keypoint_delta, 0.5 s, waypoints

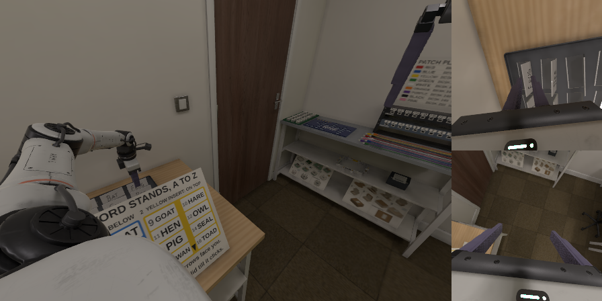R 348 66 259, 27 91 31, 75 0 -66, 128. L -437 538 631, -13 98 15, 63 20 -75, 24. Base. Camera 587, 0 50 87, 100 0 0

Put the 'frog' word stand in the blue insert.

R500500500 L499514503483495517513504482
